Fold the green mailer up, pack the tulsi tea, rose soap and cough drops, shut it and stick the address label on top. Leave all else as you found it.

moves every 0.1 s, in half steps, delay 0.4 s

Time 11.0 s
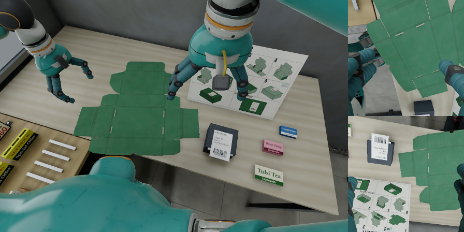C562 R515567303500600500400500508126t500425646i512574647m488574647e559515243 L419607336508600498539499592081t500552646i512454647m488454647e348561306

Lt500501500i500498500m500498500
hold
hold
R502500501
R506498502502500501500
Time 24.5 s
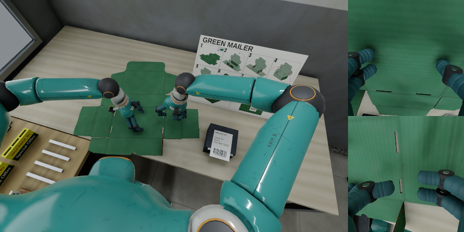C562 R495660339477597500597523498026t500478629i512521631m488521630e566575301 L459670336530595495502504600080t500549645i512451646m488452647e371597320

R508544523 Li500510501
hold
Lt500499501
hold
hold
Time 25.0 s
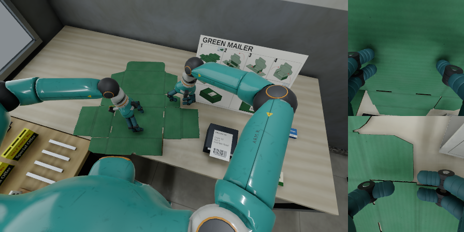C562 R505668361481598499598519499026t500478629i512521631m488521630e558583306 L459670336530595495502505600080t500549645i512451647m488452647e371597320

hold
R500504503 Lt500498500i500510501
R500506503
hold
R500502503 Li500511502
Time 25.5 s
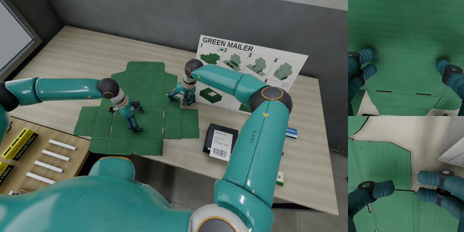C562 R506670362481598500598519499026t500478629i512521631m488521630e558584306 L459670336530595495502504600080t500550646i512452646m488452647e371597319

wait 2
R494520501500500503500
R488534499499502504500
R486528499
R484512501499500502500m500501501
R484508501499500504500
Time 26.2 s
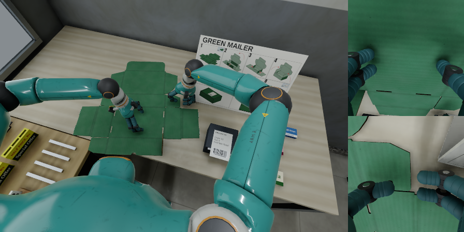C562 R506670362481598500598519499026t500478629i512521631m488521630e558585306 L459670336530595495502504600080t500549645i512451646m488452647e371597320

R487506500 Li500511502
R490500500500498507500 Lt500497501
R490494500499498512500i500500501
R492486501500500520500m500499501 Li500512502
R494478501501500526500i500497500m500497500
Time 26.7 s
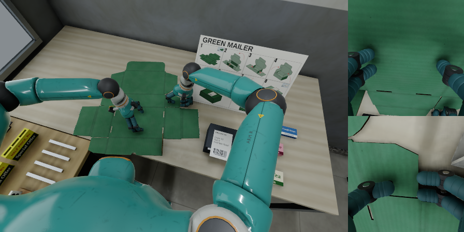C562 R503674362479598501598521498026t500478629i512521630m488521630e556587307 L459670336530595495502504600081t500550645i512452646m488452647e371597319

R492474501501500528500m500495499
R489472502500498530500i500495499m500494499 Li500512501
R486472502500498530500i500494498
R482474504500500530500i500493497m500493498
R478474506501500528500i500492497m500492497 Li500512501
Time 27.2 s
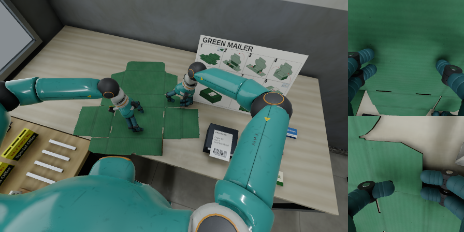C562 R502670362467594501594533498030t500478629i512525632m488525632e561589304 L459670336530595495502504600080t500549646i512451647m488452647e371597320

R475476506500500527500m500492498 Lt500497500i500512501
R474478505499500524500i500495499
R471482506500498520500m500497501
R470484507501498516500i500500501m500500502
R467486508500500513500i500502502m500502503e492502507
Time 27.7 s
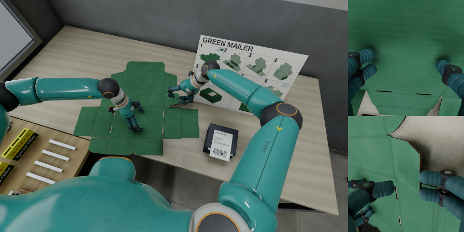C562 R500662362444583501583556498027t500478629i512522630m488522630e567592299 L459670336530595496502504600080t500549646i512452647m488452647e371597319

R465492507i500503503m500504504
R462496507i500504503m500505504 Lt500496500
R460504507i500505503m500507504
R457508508499500494500m500508504
R452510507499500484500i500502500m500505502
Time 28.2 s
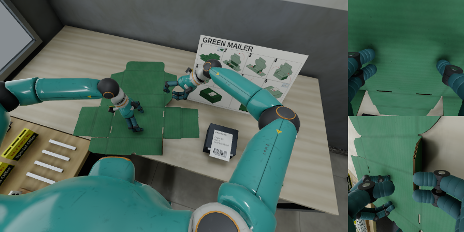C562 R493656364431573501573569498020t500478629i512516628m488515628e566595299 L459670336530595495502504600080t500550646i512452646m488452647e371597320

R446518505499500474500 Li500511502
R448526503500500470500
R453528503499500467500m500501500 Lt500496500
R458534503498500469500m500500499
R462540504498500469500m500499499
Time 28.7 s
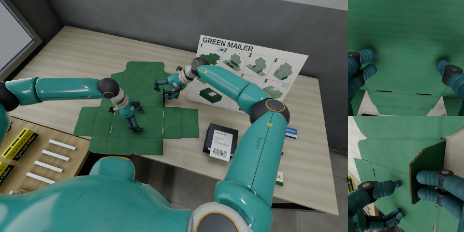C562 R482656365435576501576565498026t500478629i512521631m488522632e560593304 L459670336530595495502504600080t500549645i512452646m488452647e371598320

R469544502500500470500
R476540502500500473500m500498499
R486530502499500482500 Li500512501
R493518502500500490500
R499512502m500499500 Lt500496501
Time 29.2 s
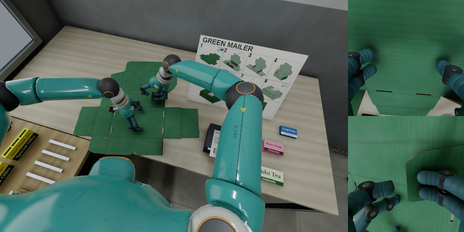C562 R470664365460592500592540498027t500478629i512521631m488523632e542588313 L459670337530595495502505600080t500549645i512452647m488452647e371597320

hold
hold
R510484500500500497500
R522462497499498494500i500501501
R538452499499498494500
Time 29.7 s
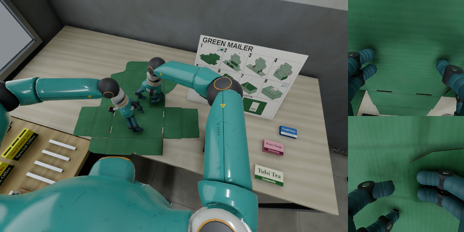C562 R467670365474597501597526498026t500478629i512520630m488521630e531587316 L459670336530595495502505600080t500549645i512452646m488452647e371598320

R550462497499500494500
R554482498501500486500t500502499i500498499m500498499
R552502497502500477500t500506498i500495498m500495498
R551512498503500472500t500509496i500492497m500493497e497474500
R548512499504502475500t500507497m500494498e493476500 L498524499
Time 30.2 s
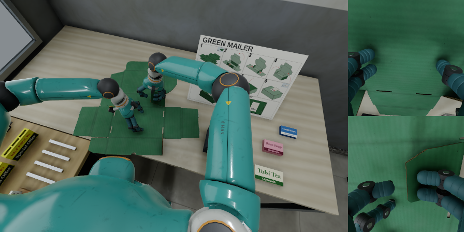C562 R471664365478598500598522499026t500478629i512521631m488521631e535582316 L459670336530595495502504600080t500549646i512452646m488452647e371597320

R530508500502500484500t500499502i500499501m500499501e496488499 L498520499
Rt500499503i500498502m500498502 L498514499
Rt500500503i500498502m500498502 L500510497
Rt500503501i500496501m500496501 L500504500t500496500
Rt500504501i500495501m500496501 L500500500i500510501
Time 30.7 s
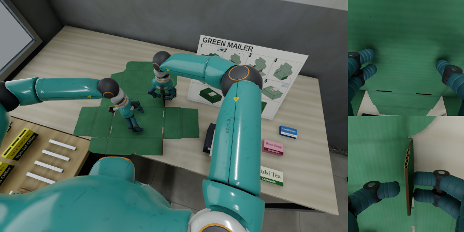C562 R486663364497600503600503499012t500485626i512515628m488515628e538575315 L459670336530595495502504600080t500549646i512452646m488452647e371597320

Rt500504500i500495500m500495500 L499494502t500500499i500508501
Rt500504500i500495500m500495500 L499490502t500503500i500504501
Rt500504500i500494500m500495500 L500490500i500495500
R501504498t500504500m500495500 Li500491499
Rt500502498i500498498m500498498 L500500500i500491499
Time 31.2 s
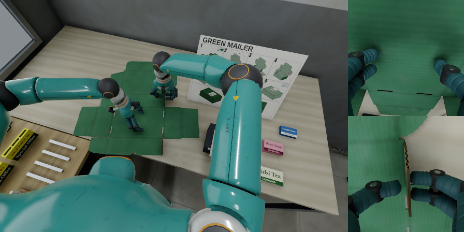C562 R487663364500600504600500499008t500486629i512511631m488512631e538575315 L459669336530595495502504600073t500546646i512458647m488452647e371597320

Rt500507495i500494495m500495496 Li500494499
Rt500511491i500490492m500491493 Li500497499
Rt500512491
Rt500512492i500489494m500490495
R498502499
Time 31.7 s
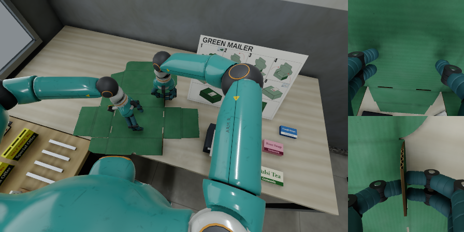C562 R487663364500600504600500499000t500490630i512507632m488507631e538574315 L459667336530595496502503600078t500548646i512455647m488452647e370596320

R498504496 L500504497
hold
hold
hold
R498504503500502500500 L468490503504518501500t500493495i500508494m500508494
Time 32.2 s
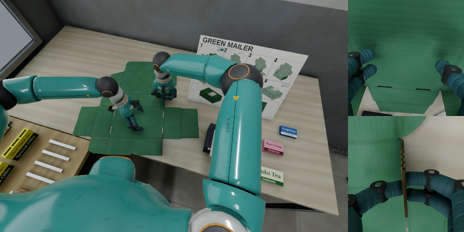C562 R487663364500600504600500499000t500491629i512506630m488506630e538575315 L459667336530595496502503600079t500549646i512452647m488452647e370596320

R495504506 L436478505509534504500t500488489i500512489m500512489
R493502510 L422472507512540507500t500489488i500513486m500513486
R493502510500502500500 L425474507514542505500t500495493i500505493m500505493
R493502510 L425474507512542504500t500498497i500503495m500502495
R494502511500502500500 L425474507511542506500
R493502510 L425476504512542507500m500501498
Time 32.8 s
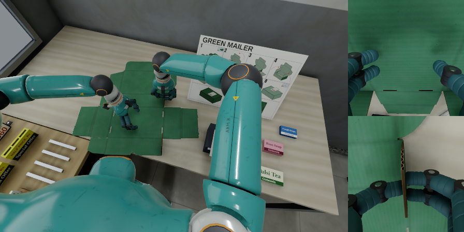C562 R487663364500600504600500498000t500491629i512506630m488506630e537575315 L452665337529596496514500599065t500542641i512460642m488460642e365593318

R493502510500502500500 L427480501512540507500t500497496i500504498m500505498e454466468
R493502510 L438488493509542504500t500489496i500512499m500512499
R494502511500502500500 L448494486508542503500t500489497i500511499m500511499
R494502511 L453502480508542503500t500491498i500506499m500506499
R494502508500502500500 L456504475508542503500i500501499m500501499
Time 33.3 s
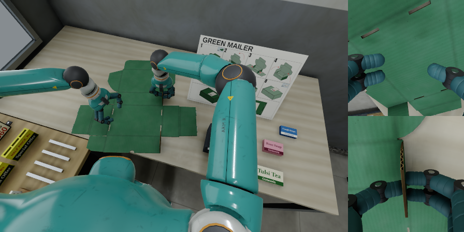C562 R485663367500600503600500497000t500491629i512506630m488506630e534576316 L431658338523597498551490585051t500535634i512467632m488467632e351585310

R494502508 L458506473508542503500t500494497i500503498m500503498
R494502508500502500500 L458506473508542503500t500502500i500501500m500501500
R494502508500504500500 L458506473508544503500t500498499i500505499m500505499
R493502510 L458506473508544503500t500501501i500500501m500500501
R494502511 L458506473508542503500t500496499i500502499m500502499
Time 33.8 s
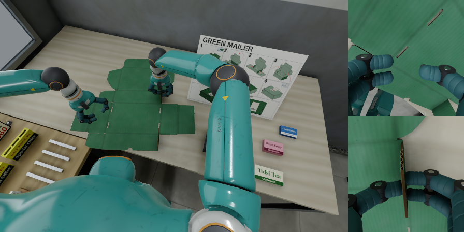C562 R483663369500600503600500496000t500491629i512506630m488506630e531577316 L416656334519598498580486558029t500524629i512477630m488477630e341580302

R494502511 L458506473508542503500t500500501i500499501m500499501
R493502510500502500500 L458506473508542503500i500499501
R494502508 L461506476506540502500
L475504486504524501500
R499502502 L492502494
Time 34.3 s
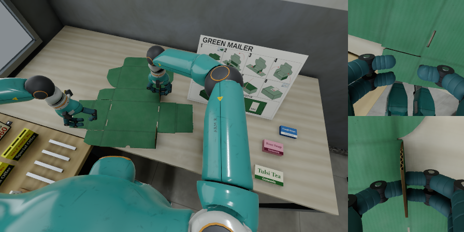C562 R482663371500600503600500494000t500491629i512506630m488506630e528578317 L404657327516599498597485520024t500522628i512480630m488480630e333577293

L500500500
hold
hold
hold
hold
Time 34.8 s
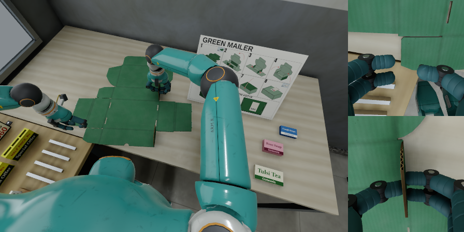C562 R481663373500600503600500494000t500491629i512506630m488506630e526579317 L396658322514599499599486493025t500522629i512479631m488479631e328574285

L500500503
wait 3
Rt500506497i500494497m500494497
Rt500501500i500499500m500499500
Rt500498500i500501500m500501500
Rt500497500i500503500m500503500
Rt500496500i500504500m500504500
Rt500492501i500510500m500510500
Rt500490500i500513500m500512500
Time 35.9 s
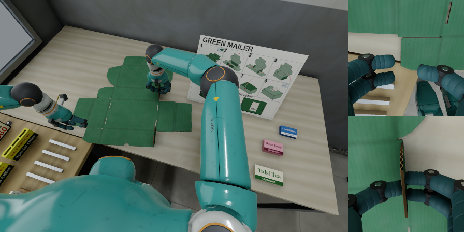C562 R481663373500600503600500494000t500491629i512506630m488506630e526579317 L396658322514599499599486493025t500522629i512479631m488479631e328574285

Rt500492500m500510500
hold
hold
hold
hold
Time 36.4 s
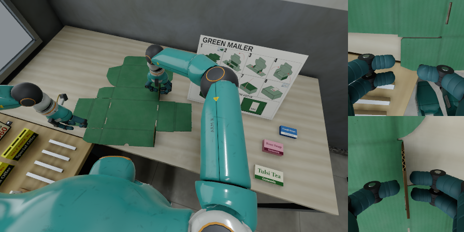C562 R481663373500600503600500493016t500482630i512515631m488515630e526579317 L396658322514599499599486493025t500522629i512479631m488479631e328574285

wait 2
R500498490t500493500i500508500m500508500 L500502500
R498490469t500487504i500516507m500516507 L500506500
R497486448499504502500t500483512i500522516m500523516 L500510500498500499500
R490490433498508503500t500479515i500517513m500518513 L501512498e502498504
R485494439497520508500 L501512498
